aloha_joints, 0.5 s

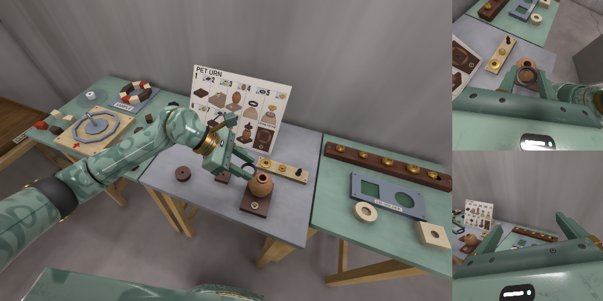R joints -10 10 95 140 -106 104 -77, 232 -465 348, 99 14 -7, 15 -96 23, 110. L joints 44 29 -51 106 -122 76 -61, 425 -7 135, -2 -78 -62, -100 3 0, 42. Torso joints 334. Base. Head 8 52. Camera 141 10 570, 60 9 -79, 14 -99 0
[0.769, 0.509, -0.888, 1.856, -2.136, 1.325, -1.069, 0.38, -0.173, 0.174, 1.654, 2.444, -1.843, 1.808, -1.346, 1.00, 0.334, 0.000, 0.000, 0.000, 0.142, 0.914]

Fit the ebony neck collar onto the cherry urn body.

[0.769, 0.415, -0.917, 1.805, -2.206, 1.317, -1.038, 0.29, -0.173, 0.173, 1.653, 2.444, -1.843, 1.808, -1.348, 1.00, 0.334, 0.000, 0.000, 0.000, 0.141, 0.914]
